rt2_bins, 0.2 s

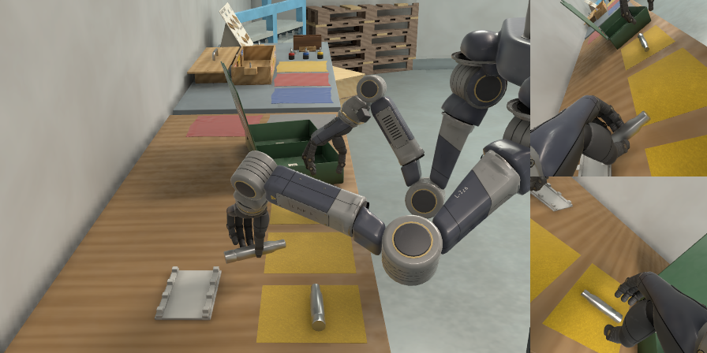R 434 -260 952, -1 0 -100, 100 0 -1, 50, tips 15 14 124, 21 79 126, 4 79 125, -12 80 122, -28 81 109. L 588 96 923, 0 0 -100, -25 97 0, 20, tips 15 -29 124, 20 -64 125, 4 -63 125, -13 -61 121, -28 -60 109. Base. Camera 481 1206 1542, 7 -92 -38, -100 -6 -4

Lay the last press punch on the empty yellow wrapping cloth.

0 128 128 128 128 128 128 122 128 128 128 128 128 128 128 128 128 128 128 128 128 128 128 118 118 128 128 128 153 241 128 128 128 128 128 128 128 128 128 128 128 128 128 128 128 128 128 128
